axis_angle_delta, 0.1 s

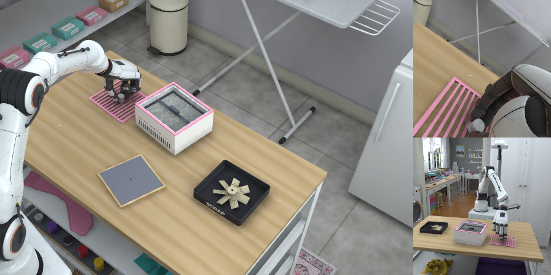R 701 367 30, 1 0 -100, 100 10 1, 17, tips 22 46 177, 34 84 178, 9 84 178, -14 57 94, -30 55 85. Base. Camera -117 -863 1318, 50 49 -71, 73 -68 6

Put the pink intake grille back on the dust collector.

position: 0.0 0.0 0.1; gripper: 0.0; thumb: 0.1 1.8 -0.5; index: -0.2 -0.9 -0.2; middle: 0.0 -0.3 -0.3; ring: 0.0 0.0 -0.4; little: 0.1 0.0 -0.4
